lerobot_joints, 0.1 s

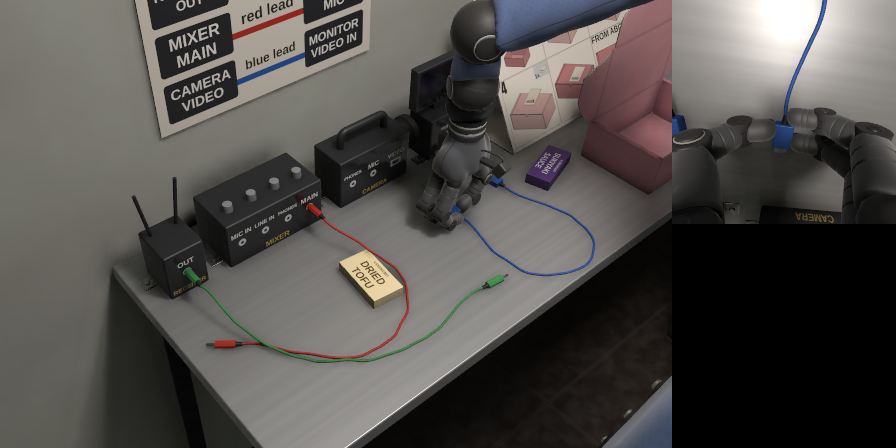R joints 104 37 -124 106 -63 4 51, 738 -224 0, 0 1 -100, -26 97 1, 12, tips 0 -20 157, 15 12 158, -15 18 158. Torso joints 703. Base. Camera -38 434 903, 64 -35 -68, -48 -88 0
{"j1.pos": 104.1, "j2.pos": 36.8, "j3.pos": -123.8, "j4.pos": 105.6, "j5.pos": -62.6, "j6.pos": 4.4, "j7.pos": 51.4, "grip.pos": 8, "thumb_x.pos": 0.0, "thumb_y.pos": -19.8, "thumb_z.pos": 156.7, "index_x.pos": 15.2, "index_y.pos": 12.3, "index_z.pos": 158.4, "middle_x.pos": -15.2, "middle_y.pos": 17.7, "middle_z.pos": 158.4, "t1.pos": 703.4, "forward.pos": 0.0, "left.pos": 0.0, "turn_left.pos": 0.0}

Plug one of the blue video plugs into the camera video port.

{"j1.pos": 103.9, "j2.pos": 36.7, "j3.pos": -123.9, "j4.pos": 105.5, "j5.pos": -62.5, "j6.pos": 4.2, "j7.pos": 51.3, "grip.pos": 0, "thumb_x.pos": 0.0, "thumb_y.pos": -11.9, "thumb_z.pos": 153.5, "index_x.pos": 15.2, "index_y.pos": 6.1, "index_z.pos": 156.0, "middle_x.pos": -15.2, "middle_y.pos": 11.0, "middle_z.pos": 156.0, "t1.pos": 703.2, "forward.pos": 0.0, "left.pos": 0.0, "turn_left.pos": 0.0}
